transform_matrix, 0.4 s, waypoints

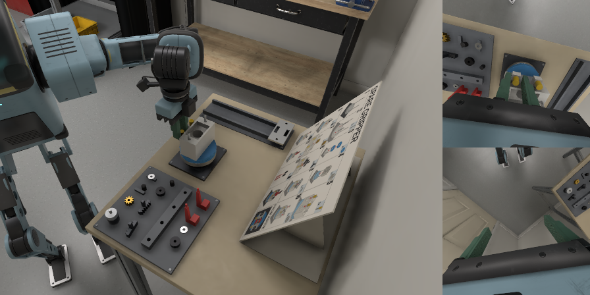R 429 -54 1186, 0 0 -100, 0 100 0, 110. L 330 457 962, 2 1 -100, -54 84 0, 22. Base. Camera 904 254 1554, -59 34 -74, 47 88 3
right matrix: -1.000 0.001 0.000 0.429 0.001 1.000 0.001 -0.054 0.000 0.001 -1.000 1.186; gripper: 0.110
left matrix: -0.844 -0.536 0.015 0.330 -0.536 0.844 0.014 0.457 -0.021 0.004 -1.000 0.962; gripper: 0.022
base: 0.000 0.000 0.000

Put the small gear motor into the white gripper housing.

left matrix: -0.844 -0.536 0.003 0.340 -0.536 0.844 0.002 0.437 -0.004 0.000 -1.000 0.990
